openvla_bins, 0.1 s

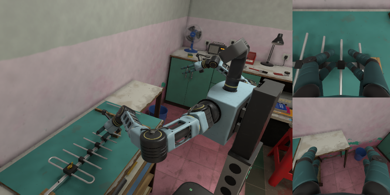R 321 -222 1572, -69 12 71, 65 -31 69, 112, tips 19 -66 131, 19 66 131, -19 66 131, -19 -66 131. L -235 193 1098, -63 52 58, 43 -38 82, 30, tips 19 24 131, 19 -23 131, -19 -22 131, -19 22 131. Base. Camera 804, 9 -88 -47

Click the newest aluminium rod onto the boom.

128 128 128 128 128 128 255 128 128 128 128 128 128 128 128 128 128 128 128 125 131 123 128 128 128 71 128 128 128 128 128 128 128 128 128 128 128 128 128 128 128
